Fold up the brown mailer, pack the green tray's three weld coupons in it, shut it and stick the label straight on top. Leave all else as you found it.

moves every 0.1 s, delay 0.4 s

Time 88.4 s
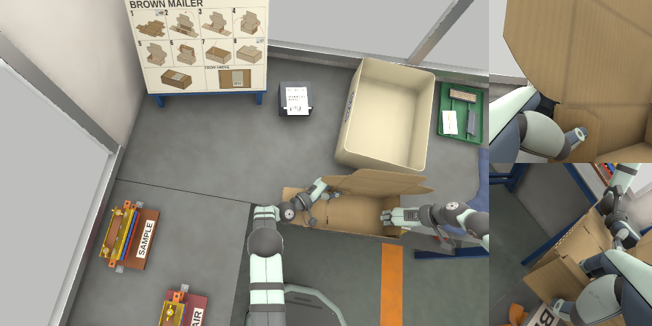C571 R616742284511599499402511514019t513524604i517556605m504556604r490555602e661659227 L577739309594534497482543412001t516466602i518450605m504455602r490459600e509685261

Rt498496500i500505500m499506501
Rt499498500i500502500m499499500r499498500
Rt500499501i500501500m499496500r499496500
Rt501499501r500501500
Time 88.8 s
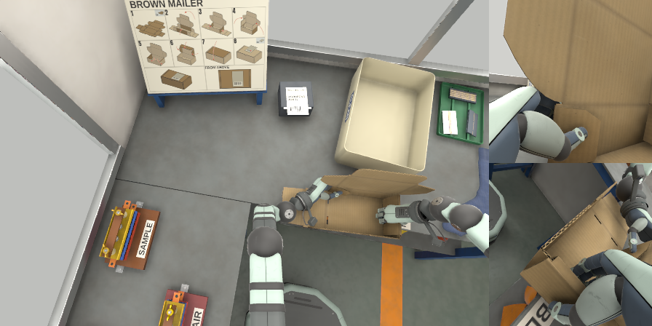C571 R616743286521598497403521514030t512519604i517562605m504562605r490560602e655657231 L577739309594534497482543412001t516466602i518450605m504455602r490459600e509685261

Rm500495500r500502500
Rt501508499i500496500m500499500r500499500
Rt502523494i500488498m501495498
Rt503534487i500482495m501491497r500496499
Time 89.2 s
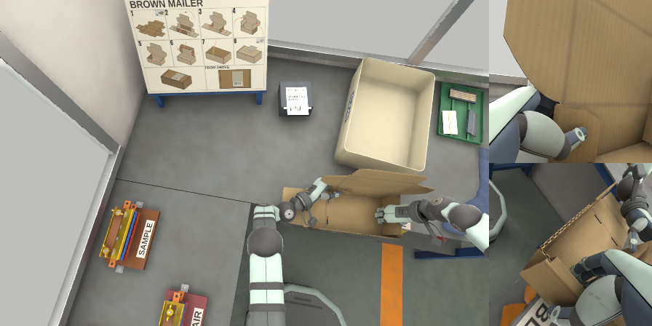C571 R616743286521598497403521513032t512517604i517563605m503561605r489559602e655657231 L577739309594534497482543412001t516466602i518450605m504455602r490459600e509685261

Rt503531486i499483495m501489496r500495499
Rt502529486i499483494m500489496
Rm500489496r500497500
R497498501t502527486i500484494r500497500
